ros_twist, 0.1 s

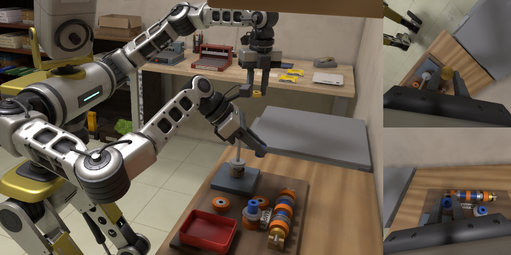R 587 -22 166, 75 16 -64, 21 -98 0, 22. L 537 198 235, 0 0 -100, 90 44 0, 29. Base. Camera 648 -786 554, -27 87 -41, 95 31 2

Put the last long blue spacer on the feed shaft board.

right_twist: {linear: {x: 0.040, y: -0.041, z: -0.229}, angular: {x: 0.00, y: 0.00, z: 0.00}}
right_gripper: {position: 0.000}
left_twist: {linear: {x: 0.000, y: 0.000, z: 0.000}, angular: {x: 0.00, y: 0.00, z: 0.00}}
left_gripper: {position: 0.000}
cmd_vel: {linear: {x: 0.000, y: 0.000}, angular: {z: 0.00}}
